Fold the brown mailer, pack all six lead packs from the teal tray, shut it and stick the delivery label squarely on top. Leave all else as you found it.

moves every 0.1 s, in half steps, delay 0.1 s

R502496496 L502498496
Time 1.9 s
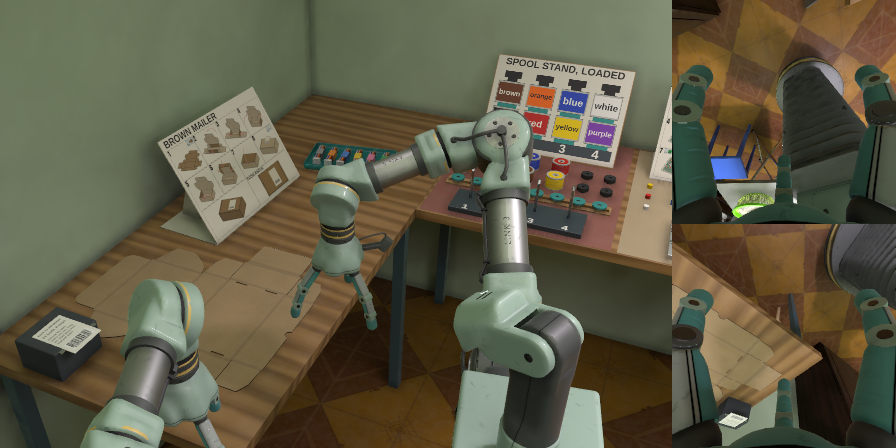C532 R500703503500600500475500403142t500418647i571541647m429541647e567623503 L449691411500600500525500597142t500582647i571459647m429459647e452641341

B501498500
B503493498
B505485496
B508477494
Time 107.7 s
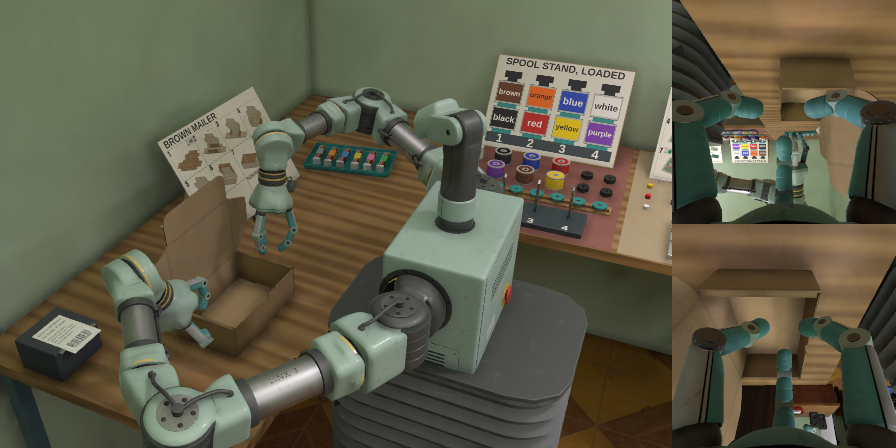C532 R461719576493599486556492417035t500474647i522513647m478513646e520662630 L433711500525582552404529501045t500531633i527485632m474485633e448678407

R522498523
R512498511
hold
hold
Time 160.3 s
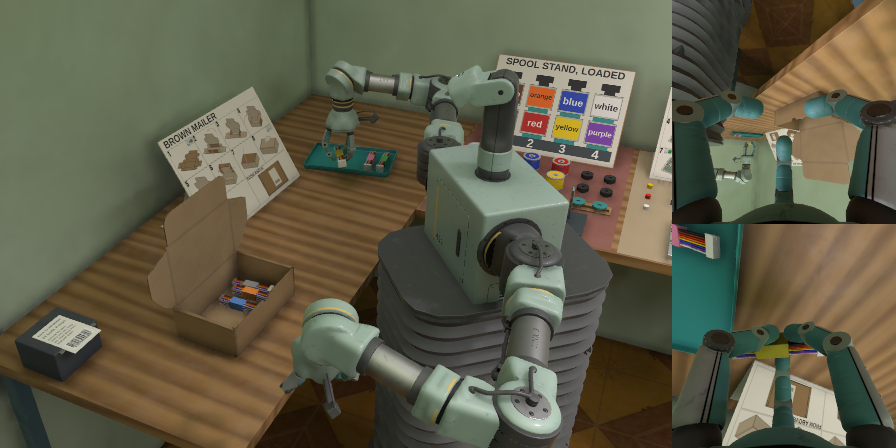C532 R502728700500600501457501410017t500486644i510503645m478511647e572678691 L489711470486582556426529440045t500531633i527485632m474485633e559678408

R443494328498456499500e419508508
R443494328498454499500e402504506
R443492328497454501500e385504501
R444492329497454501500e369502493
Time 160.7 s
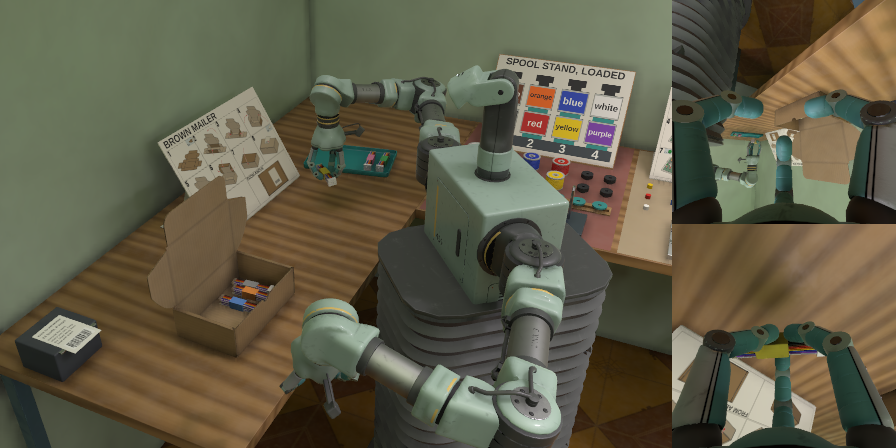C532 R492728671500600501481501402017t500485644i510503645m478510647e561680692 L489711470486582556426529440045t500531633i527485632m474485633e559678408

R444492329497456501500
R444492329498456499500t499501499m522492489
R444492329498456499500t499501499
R444492329498456499500t499501499
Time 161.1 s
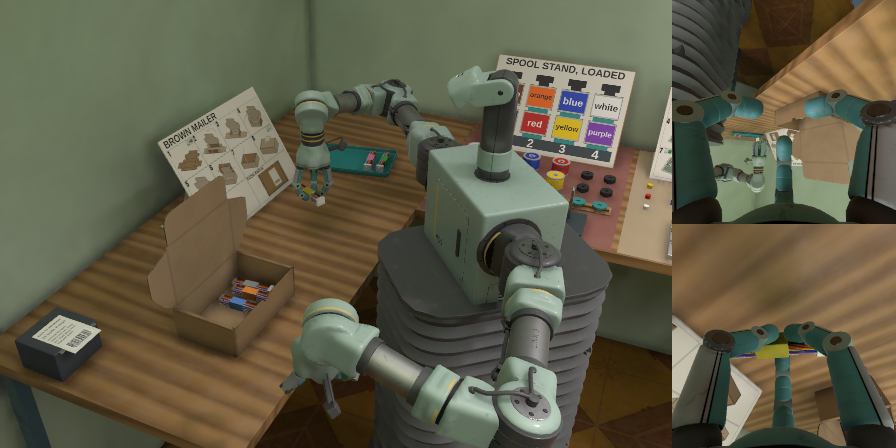C532 R483727643500600501507501400017t500485644i510503645m478511647e538680690 L489711470486582556426529440045t500531633i527485632m474485633e559678408

R444492329497456501500t499501500e328490420
R444492329499456502500t499501500
R442492330499456502500t499501500m522493489
R439494331499458502500t499501500
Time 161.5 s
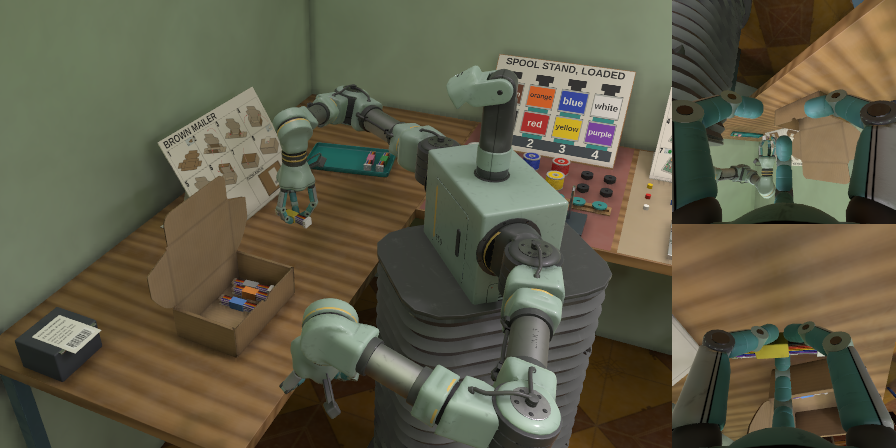C532 R473726615500600501531500405017t500485644i510503645m478510646e509678678 L488711470486582556426529440045t500531633i527485632m474485633e559678408

R430494335497458501500t499501500i485503493
R422496338497466501500t499501500
R416496341t499500499
R412498344499490502500t499500499
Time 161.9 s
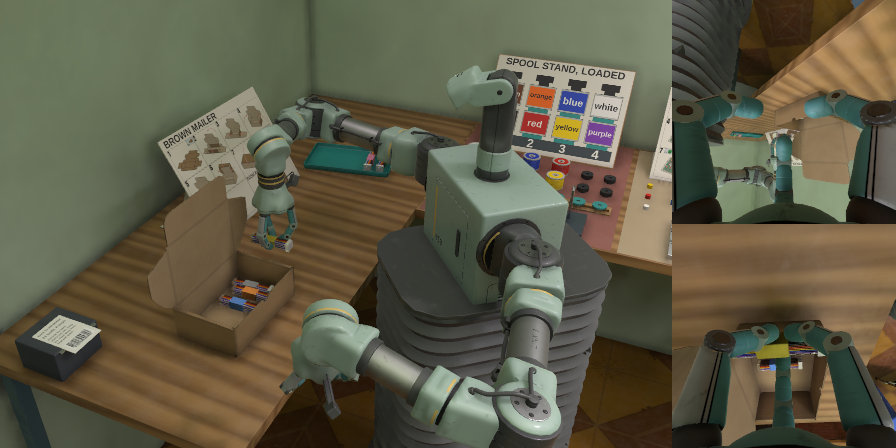C532 R461725587500600500552500414017t500485644i510503645m479511646e485677657 L488711470486582556426529440045t500531633i527485632m474485633e559678408

R411498346t499500500
R418504358t499500500
R429516380t499500500
R449544412t499500500
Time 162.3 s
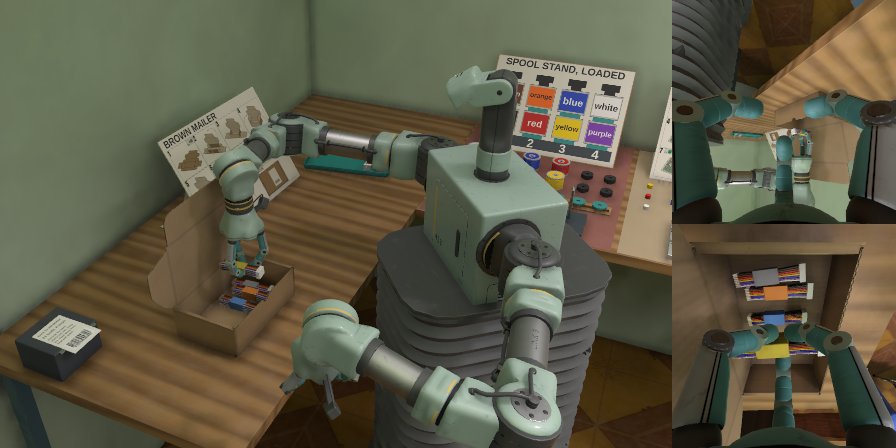C532 R446726562501600500554500416017t500485644i510503645m479511646e471676631 L489711470486582556426529440045t500531633i527485632m474485633e559678408

R467578447t499500500
R482602475t499501500
R492608494t499501500
R502586505t499500500
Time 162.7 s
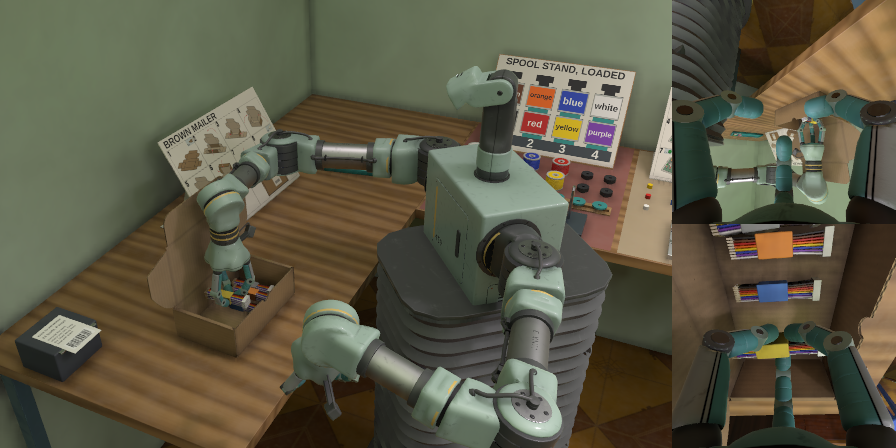C532 R441738552500600500554500416017t500485644i510503645m479511646e467682618 L489711470486582556426529440045t500531633i527485632m474485633e559677407

R509552518t499500500
R515524528t499500500
R518508534t499501500
R517504529t499500500i493500497m512496495
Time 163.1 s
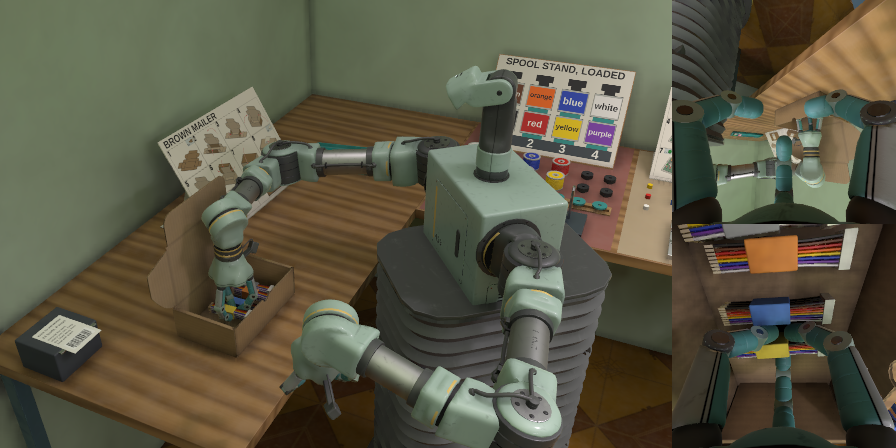C532 R442748555500600500554500416017t500485644i510503645m479511646e468689620 L489711470486582556426529440045t500531633i527485632m474485633e559678408

Ri499500500m501500500
Rt500498500i501501500m499501500
R503498504t500497500i502502500m498501500
Rt500496500i503503500m498501499
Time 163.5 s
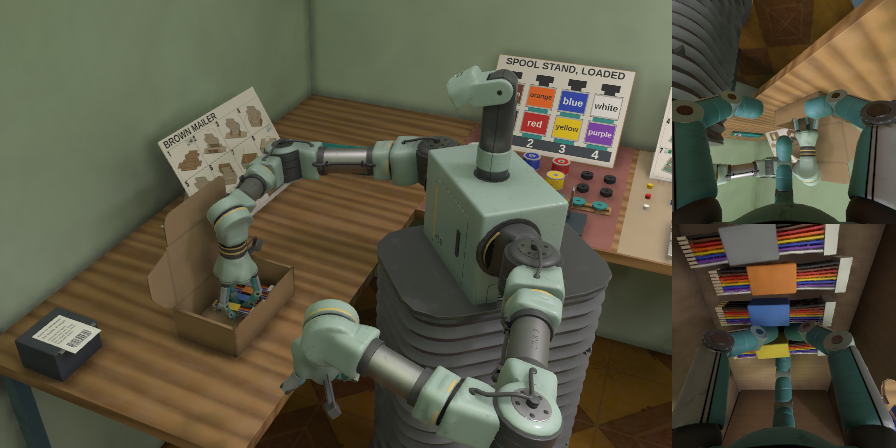C532 R443749557500600500554500416021t500484644i512503645m477512647e469690623 L489711470486582556426529440045t500531633i527485632m474485633e559678408

Rt500492501i510508501m495503500
Rt500492501i511509501m496503500
Rt500494501i509507501m499502500
Rt500496501m502500500
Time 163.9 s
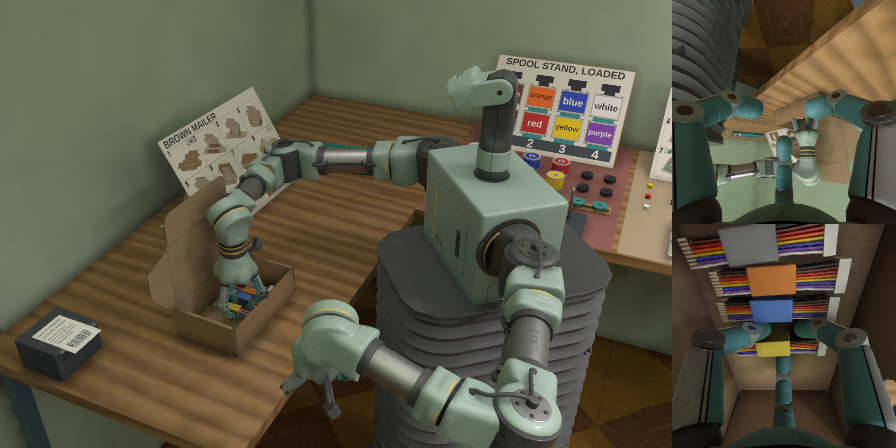C532 R443749557500600500554500416037t500475645i521511646m473515647e469690623 L489711470486582556426529440045t500531633i527485632m474485633e559678408

Rt500498501i502502501m503499500
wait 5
R501498503
R502498505
hold
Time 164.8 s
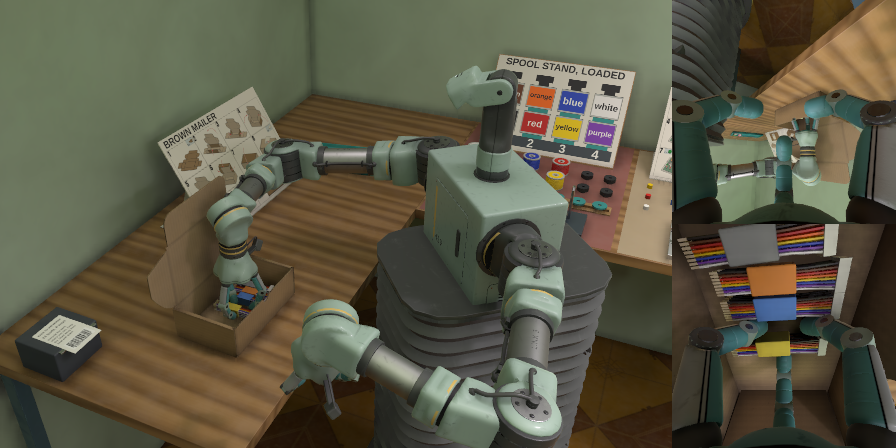C532 R443748557500600500554500416040t500472646i524514647m476514647e469690623 L489711470486582556426529440045t500531633i527485632m474485633e559678408

hold
hold
hold
hold
R502458501
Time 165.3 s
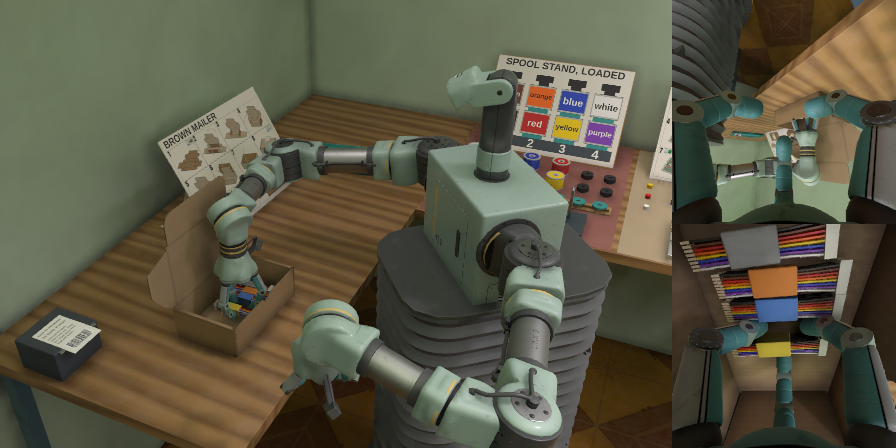C532 R443749558500600500554500416040t500472646i524514647m476514647e469690624 L489711470486582556426529440045t500531633i527485632m474485633e559678408

R503418504
R506384510500500500500
R514384521
R530408547
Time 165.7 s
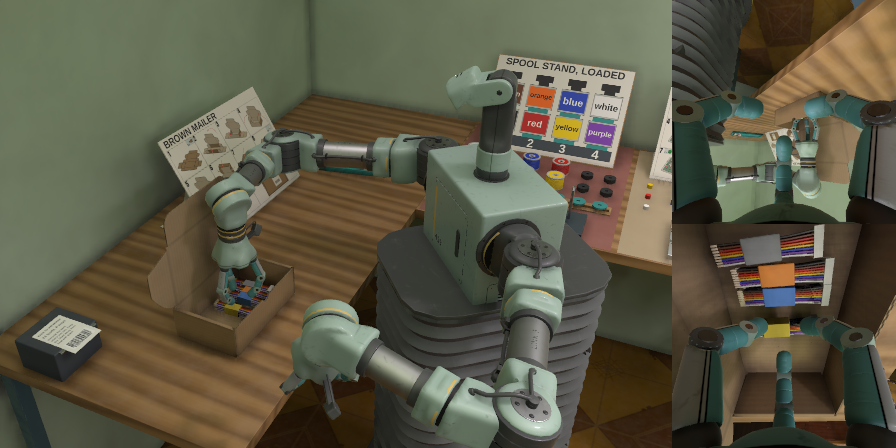C532 R444736559500600500554500416040t500472646i524514647m476514647e469684624 L489711470486582556426529440045t500531633i527485632m474485633e559678408

R547438574
R567468609500502500500
R581486634500506500500
R591494651500518500500
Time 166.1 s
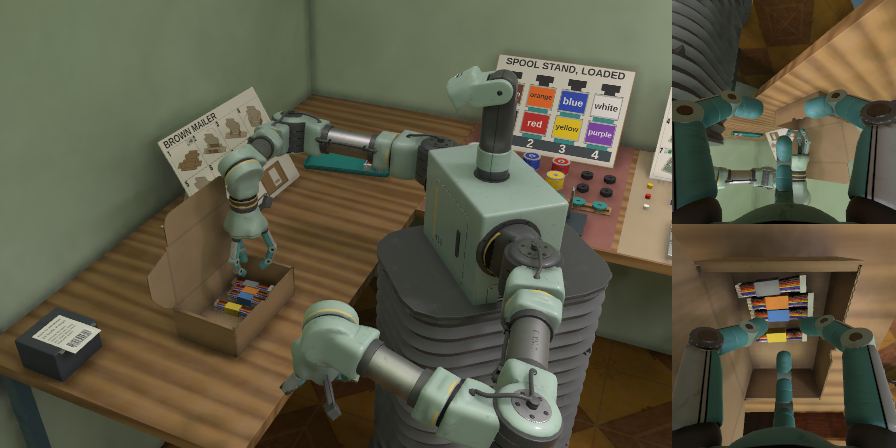C532 R451726571499600500554500416040t500472646i524514647m476514647e472677635 L489711470486582556426529440045t500531633i527485632m474485633e559678408

R593498654501528498500
R590500657501538498500
R583502658501542498500
R575504663501544498500
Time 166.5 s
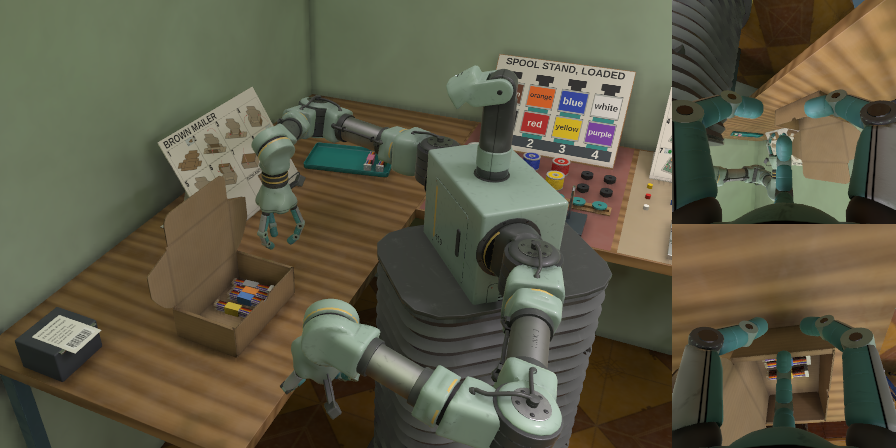C532 R466726596499600500540500408040t500472646i524514647m476514647e487678659 L489711470486582556426529440045t500531633i527485632m474485633e559678408

R570506665501542498500
R567506666501542498500
R566506665501542498500
R566506665500542500500
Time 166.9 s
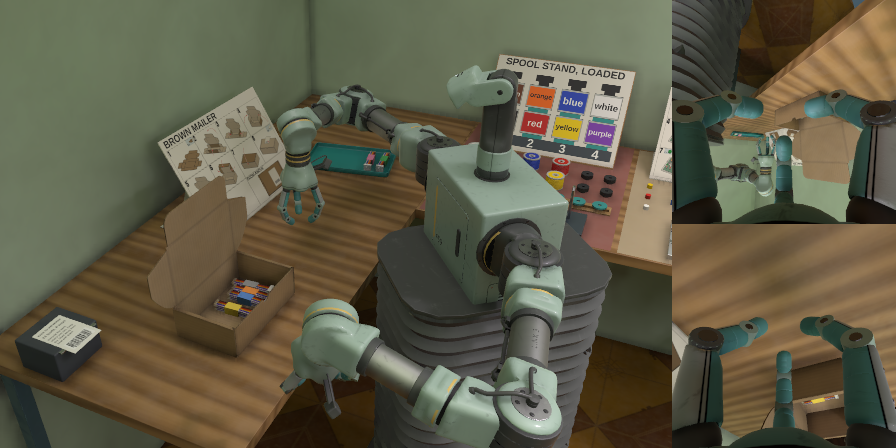C532 R477728624500600500516500401040t500472646i524514647m476514647e512679680 L489711470486582556426529440045t500531633i527485632m474485633e559678408

R566506665500542500500
R566506665500542500500e667502539
R566506663501542498500
R566504665503544499500
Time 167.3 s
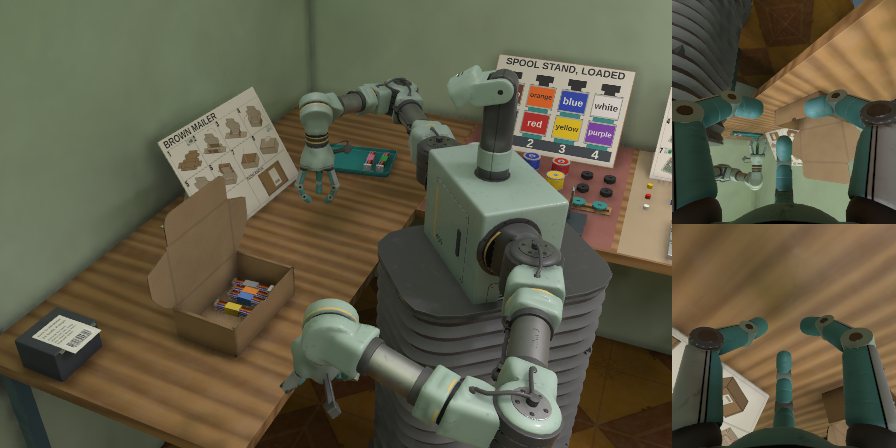C532 R488729651500600499492499400040t500472646i524514647m476514647e542679691 L489711470486582556426529440045t500531633i527485632m474485633e559678408

R566506665503544499500
R566504665502544501500e611496494
R566506665502542501500e595496491
R566504665502542501500e575498489
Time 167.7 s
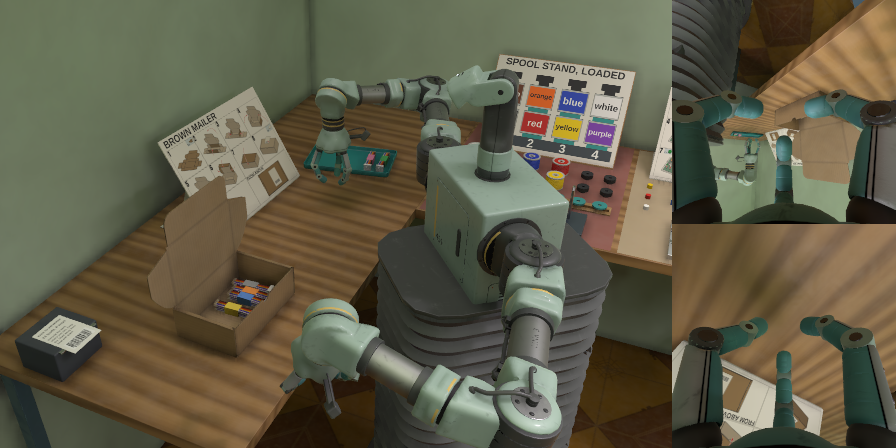C532 R498730678500600499467499406040t500472646i524514647m476514647e565679692 L489711470486582556426529440045t500531633i527485632m474485633e559678408

R566506665503542499500
R564506664503542499500
R564506664503542499500
R564504664502540501500e505494498
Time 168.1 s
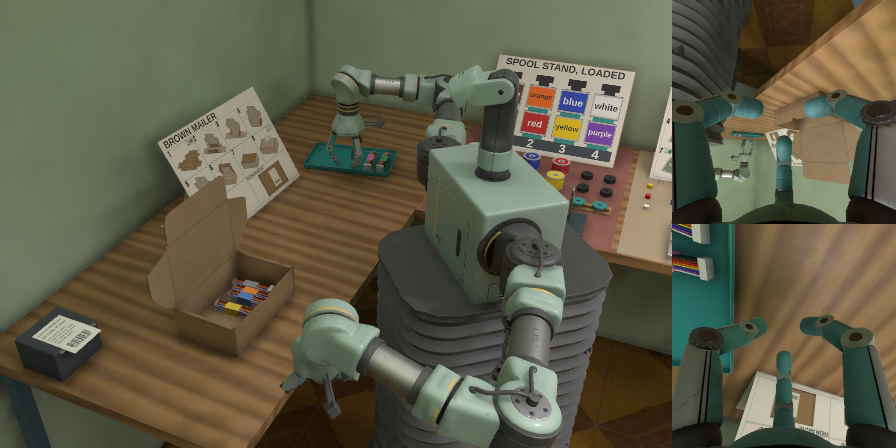C532 R509732706500600499446500416040t500472646i524514647m476514647e576678690 L489711470486582556426529440045t500531633i527485632m474485633e559678408

R563504661502538501500e487496502
R556504644502526501500e472498506
R547504619e461494509
R531502575e472500506
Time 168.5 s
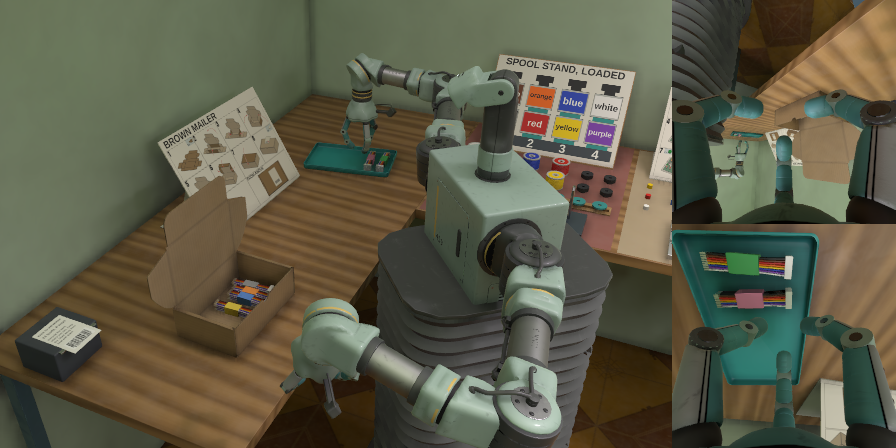C532 R519733732500600499430499428040t500472646i524514647m476514647e576677690 L489711470486582556426529440045t500531633i527485632m474485633e559678408

R515498537e482500504
hold
hold
hold
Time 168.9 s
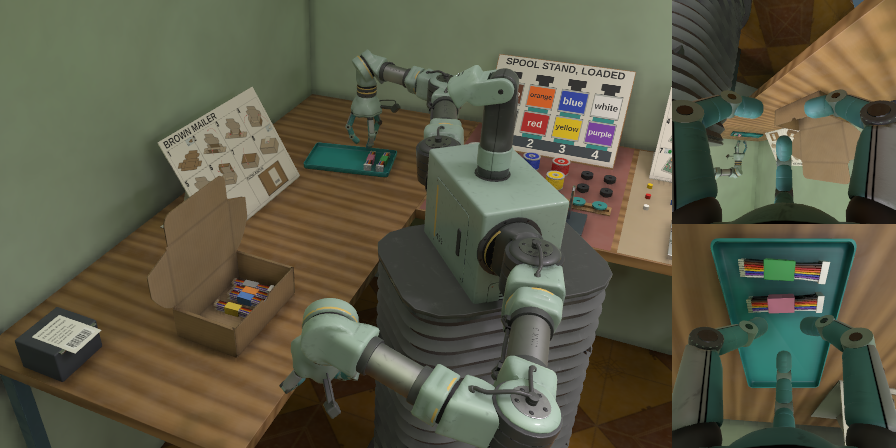C532 R521733739500600500430500429040t500472646i524514647m476514647e573676691 L488711470486582556426529440045t500531633i527485632m474485633e559678408

hold
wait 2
R500496496
hold
hold
